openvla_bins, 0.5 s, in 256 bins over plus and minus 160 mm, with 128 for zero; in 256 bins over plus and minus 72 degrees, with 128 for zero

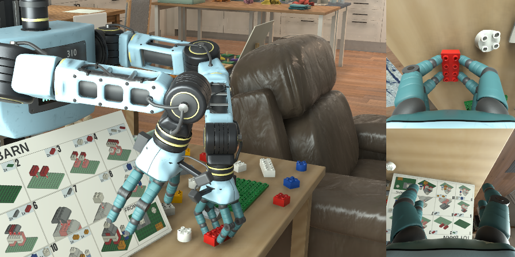R -87 133 984, -36 82 44, -43 27 -86, 112, tips 19 -66 131, 19 66 131, -19 66 131, -19 -66 131. L 57 230 1276, 0 95 30, -72 -21 66, 24, tips 19 20 130, 19 -20 130, -19 -20 130, -19 21 130. Base. Camera 626, 1 -95 -30

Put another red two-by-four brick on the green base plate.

128 128 128 128 128 128 255 128 128 128 128 128 128 128 128 128 128 128 128 136 83 166 128 157 137 22 128 128 128 128 128 128 128 128 128 128 128 128 128 128 128
